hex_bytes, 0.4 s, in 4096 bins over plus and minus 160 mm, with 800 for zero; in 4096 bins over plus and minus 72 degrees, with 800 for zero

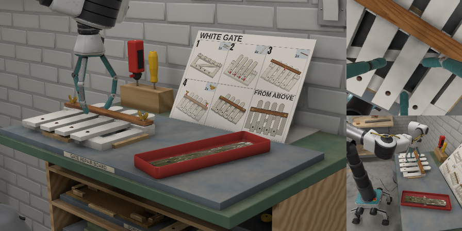R -238 383 1565, -2 100 1, 72 2 -69, 67, tips 0 -40 200, 34 20 200, -34 20 199. Base. Camera 478, -1 26 97, 100 3 0

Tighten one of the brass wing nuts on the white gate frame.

86773379780080080092E8007B780083D81F8007C28227FA800800800
